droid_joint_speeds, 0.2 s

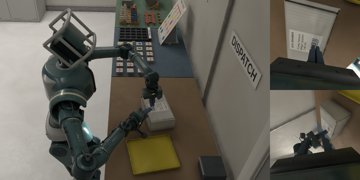R joints 77 78 -97 134 0 -11 -1, 441 -141 1091, 66 71 -25, -32 -4 -95, 40. L joints 86 14 -88 84 -98 90 -14, 494 14 1003, 7 1 -100, -99 -11 -7, 3. Torso joints 453. Base. Camera 241 -1133 2125, 9 75 -66, 99 -10 3

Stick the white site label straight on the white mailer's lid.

[0.01, -0.02, -0.01, -0.01, 0.01, -0.01, -0.01, 0.63, 0.19, 0.46, 0.10, 0.65, -0.01, 0.10, 0.18, 0.64, 0.000, 0.000, 0.000, 0.00]
